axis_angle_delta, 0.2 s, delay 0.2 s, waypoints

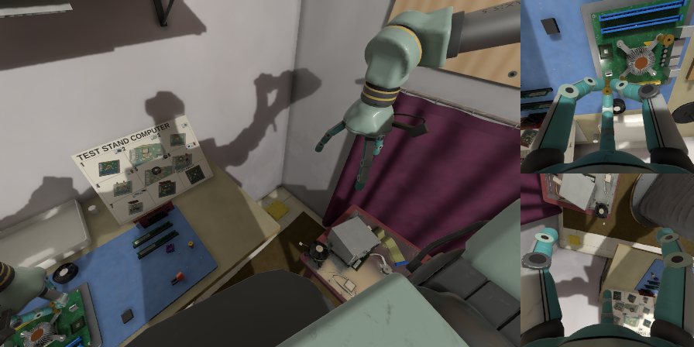R 340 -395 1145, 0 0 -100, 0 100 0, 142, tips 0 -82 147, 71 41 147, -71 41 147. L 419 353 912, 0 0 -100, -60 80 0, 10, tips 0 13 145, 11 -6 145, -12 -6 145. Base. Camera 98 -35 1475, 63 -30 -71, -43 -90 0

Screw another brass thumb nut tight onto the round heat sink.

right position: 0.0 0.0 0.0; rotation: -0.66 -0.75 -0.06 0.1
left position: -0.3 9.7 -1.3; rotation: 0.01 0.00 1.00 49.9; gripper: 0.0; thumb: 0.0 -0.6 -0.3; index: -0.9 0.5 -0.6; middle: 1.0 0.5 -0.5
base: 0.0 0.0 0.0
